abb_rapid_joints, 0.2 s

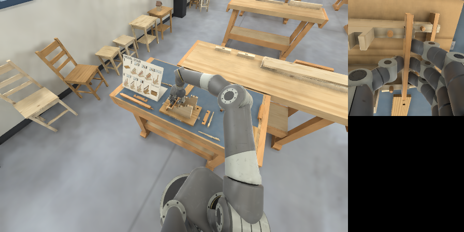R joints -28 69 46 63 -64 71 -49, 503 576 100, -2 11 -99, -19 98 11, 2, tips 0 -14 175, 30 12 178, 0 11 178, -30 11 178. Torso joints 873. Base. Camera -6 200 868, 42 33 -84, 62 -78 0
MoveAbsJ [-28.4,69.0,46.3,62.7,-64.1,70.9,-48.7], vmax, fine, tool0;
g_MoveTo 1.7;
Set_thumb [0.0,-13.6,175.2];
Set_index [30.3,11.6,177.6];
Set_middle [0.0,11.4,177.6];
Set_ring [-30.3,11.2,177.8];
Set_torso [872.7];
Set_base [0.0,0.0,0.0];

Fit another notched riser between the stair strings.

MoveAbsJ [-28.1,69.1,46.2,63.4,-64.2,69.7,-48.4], vmax, fine, tool0;
g_MoveTo 0.0;
Set_thumb [0.0,13.7,160.3];
Set_index [30.3,-3.3,171.6];
Set_middle [0.0,-2.4,171.2];
Set_ring [-30.3,-2.6,171.4];
Set_base [0.1,0.0,0.0];
